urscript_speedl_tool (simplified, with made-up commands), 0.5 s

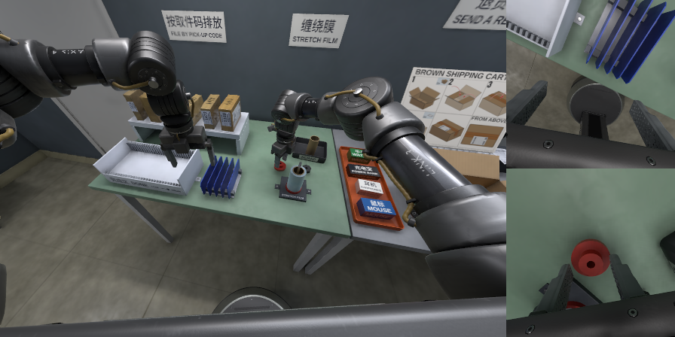R 126 545 537, 0 100 0, 65 0 76, 50. L -189 385 375, 0 100 0, 100 0 5, 110. Base. Camera 597, 0 74 67, 100 0 0

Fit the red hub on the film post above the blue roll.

right: speedl(in_tool([-0.001, 0.001, 0.015, 0.00, 0.00, 0.00]), a=5)
right: rq_move(140)
left: speedl(in_tool([0.000, 0.000, 0.000, 0.00, 0.00, 0.00]), a=5)
left: rq_move(0)
set_base([0.000, 0.000, 0.000])
